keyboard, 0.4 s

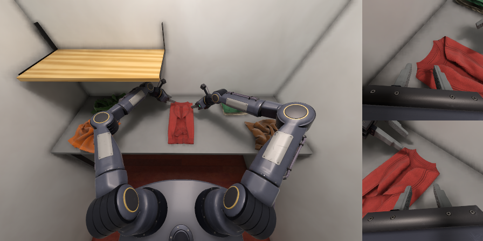R 98 593 597, -48 74 46, 69 0 72, 46. L -69 614 678, 63 70 34, 49 -2 -87, 46. Base. Head 0 52. Camera 1469, 0 79 61, 100 0 0

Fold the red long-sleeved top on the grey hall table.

R> a7 f7 w32 q6 j1 L> a1 f3 w2 i1 e1 j1
